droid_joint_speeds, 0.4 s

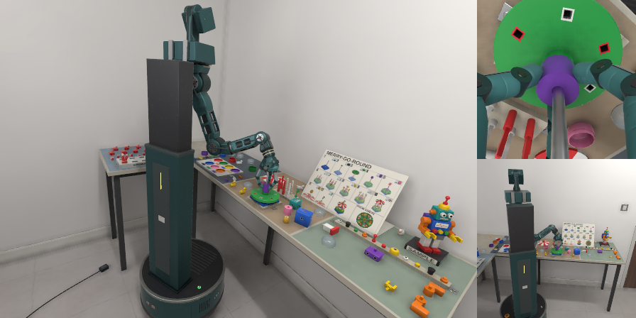R joints 79 15 101 -19 -81 -153, 131 -433 895, 0 0 -100, 31 95 0, 31, tips 0 -23 151, 22 13 151, -20 11 151. Torso joints 726. Base. Camera -907 -843 1391, 82 47 -32, 52 -85 9

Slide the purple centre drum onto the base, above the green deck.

[0.00, -0.01, -0.02, 0.00, 0.02, 0.01, 0.76, 0.000, -0.055, 0.025, 0.068, 0.034, 0.036, -0.065, 0.036, 0.037, 0.000, 0.000, 0.000, 0.000]
